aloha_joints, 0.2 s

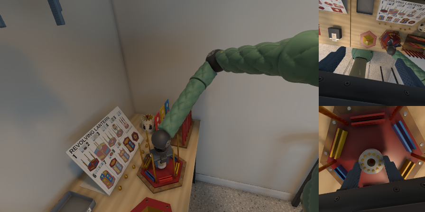R joints 76 56 -116 116 52 -66 121, 611 -322 56, 13 -14 -98, -74 -67 0, 49. L joints 120 20 -93 89 -62 97 -110, 737 -65 747, 0 0 -100, 0 -100 0, 110. Torso joints 870. Base. Camera 350 162 710, 39 -79 -48, -92 -39 -9
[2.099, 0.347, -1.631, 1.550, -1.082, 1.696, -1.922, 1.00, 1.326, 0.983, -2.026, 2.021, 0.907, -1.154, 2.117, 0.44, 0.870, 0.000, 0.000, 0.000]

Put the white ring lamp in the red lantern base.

[2.099, 0.346, -1.632, 1.549, -1.082, 1.696, -1.922, 1.00, 1.316, 0.980, -2.026, 2.013, 0.898, -1.147, 2.120, 0.37, 0.870, 0.000, 0.000, 0.000]
